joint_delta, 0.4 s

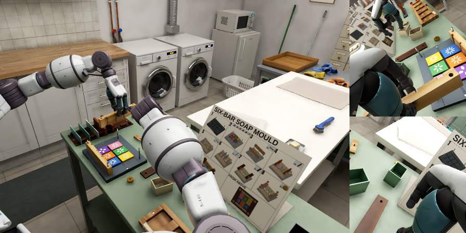R joints 142 58 -88 120 67 -89 75, 725 -238 134, 0 0 -100, 97 -26 0, 26, tips 21 26 153, 22 90 155, 8 54 93. L joints 129 40 -74 82 119 -84 -51, 795 116 152, 1 -1 -100, 12 99 -1, 14, tips 22 -40 153, 34 -74 154, 9 -74 155. Torso joints 258. Base. Camera 116 -646 728, 72 46 -52, 56 -83 4

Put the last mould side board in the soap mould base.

R503500502499503499498501t500500500i500500500m500500500 L506397507417566313241486t502484495i499507497m499507497 T497 B500500500
